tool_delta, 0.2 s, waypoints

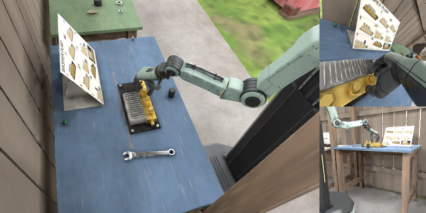R 19 888 757, 1 100 0, -84 0 55, 37, tips 19 28 149, 31 85 150, 8 84 150, -13 48 80. Base. Camera 1817, 9 80 60, 99 -11 0

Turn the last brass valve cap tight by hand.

R500500500500501472499t500500500i500501500m500501499r500500500 B500500500
